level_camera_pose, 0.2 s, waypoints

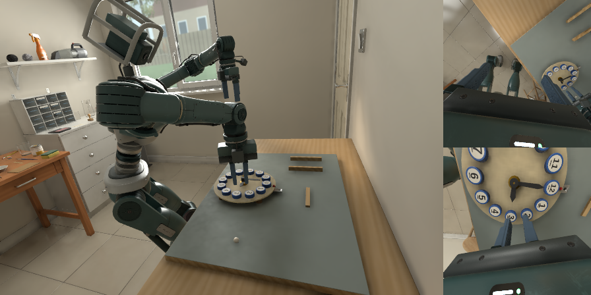R 13 356 639, 0 100 0, 100 0 -2, 24. L 21 162 1013, 0 100 0, 36 0 -93, 110. Base. Camera 453, -5 36 93, 99 13 0
R503589410500600500600500498024 L505540503500600500536500407110 B500500500

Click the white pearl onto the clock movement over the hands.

R501590395500600500600500496024
